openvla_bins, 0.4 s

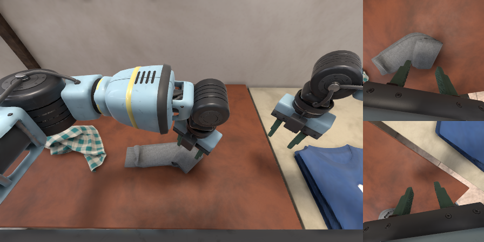R 287 49 460, 0 65 76, 70 54 -46, 46. L 23 82 479, -15 56 82, 79 56 -24, 55. Base. Head 0 50. Camera 1343, 0 -64 -77

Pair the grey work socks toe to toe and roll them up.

128 128 128 128 128 128 107 141 163 159 127 139 141 127 128 128 128 128 128
